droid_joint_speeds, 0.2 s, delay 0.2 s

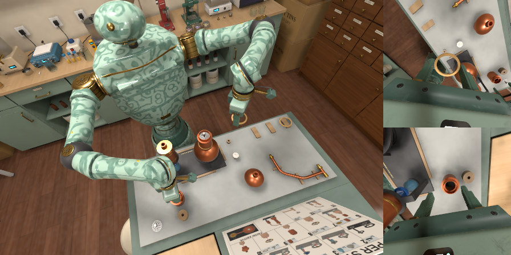R joints 96 22 -88 77 -129 111 -60, 563 -117 137, 0 0 -100, 98 -21 0, 66. L joints 120 47 -98 103 -113 116 -129, 478 229 257, 1 1 -100, 56 -83 0, 59. Torso joints 311. Base. Camera 779 -60 804, -54 16 -83, 47 88 -13

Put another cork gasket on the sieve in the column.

[-0.01, 0.01, -0.01, -0.01, 0.00, -0.02, 0.00, 0.40, -0.03, -0.57, 0.17, -0.18, 0.09, 0.00, 0.41, 0.48, 0.000, 0.000, 0.000, 0.00]
